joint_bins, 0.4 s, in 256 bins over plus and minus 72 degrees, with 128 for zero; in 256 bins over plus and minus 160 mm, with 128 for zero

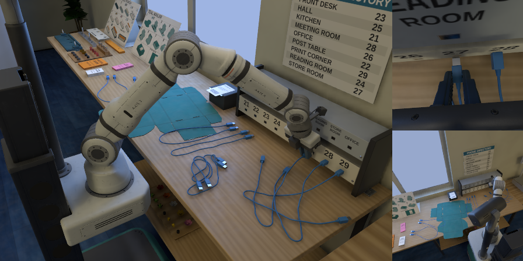R joints 33 36 87 22 38 -49, 651 -328 72, 42 0 -91, 0 -100 0, 14. Torso joints 353. Base. Camera -147 -878 745, 45 71 -55, 84 -54 0

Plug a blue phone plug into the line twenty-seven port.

127 132 122 127 129 131 0 128 128 128 128
